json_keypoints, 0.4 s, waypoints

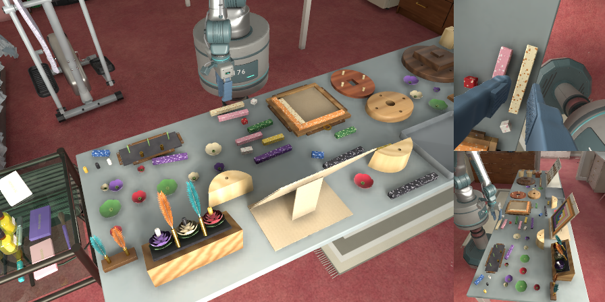R 370 -160 75, 1 0 -100, -99 -12 -1, 27. Base. Camera 1384 -395 860, -67 15 -73, 27 96 -5
{"arm": {"points": [368.9, -159.6, 195.3, 393.4, -156.9, 75.5, 347.0, -162.3, 75.0]}, "base": [0.0, 0.0, 0.000]}

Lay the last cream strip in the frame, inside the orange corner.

{"arm": {"points": [365.2, -119.4, 152.8, 389.6, -116.6, 33.0, 343.2, -122.0, 32.5]}, "base": [0.2, -0.3, 0.000]}
